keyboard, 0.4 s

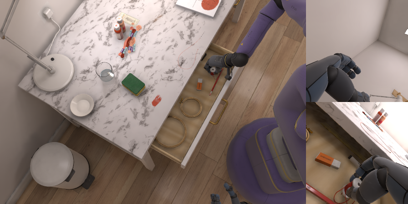R 200 1300 626, 0 100 0, -86 0 51, 9, tips 20 23 105, 26 48 106, 7 48 107. L 158 1033 42, -46 -38 80, 71 38 59, 45, tips 16 -10 106, 26 -70 107, 7 -70 107. Camera 1976, -7 94 34, 100 7 0

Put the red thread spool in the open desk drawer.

R> z30 thumb -2 -17 2 index 0 18 2 middle 0 16 1 L> x1
